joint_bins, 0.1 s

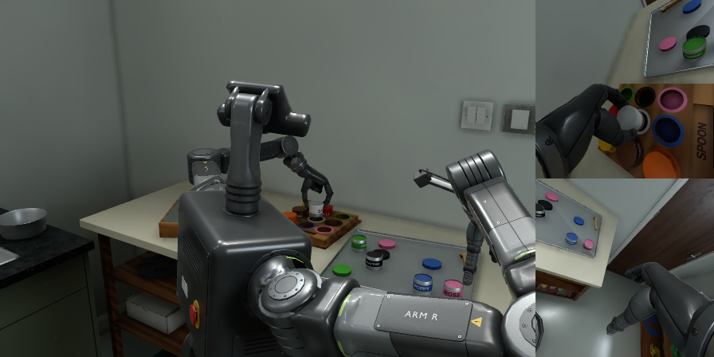R joints 119 60 -82 124 -90 81 -134, 416 -186 231, 0 0 -100, 94 34 0, 96, tips 15 -12 123, 21 106 124, 4 106 125, -13 107 122, -28 104 102. L joints 119 84 -113 71 110 -59 -32, 473 599 82, 0 0 -100, -97 24 0, 44, tips 16 -16 125, 23 -76 125, 7 -76 125, -10 -43 56, -22 -42 51. Torso joints 238. Base. Camera -221 -781 646, 34 89 -29, 93 -36 -1

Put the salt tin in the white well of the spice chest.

128 128 128 128 128 128 128 255 128 128 128 128 128 128 128 128 128 128 128 128 128 128 128 128 128 128 128 128 128 128 80 128 128 128 128 128 128 128 128 128 128 128 128 128 128 128 128 128 128 128
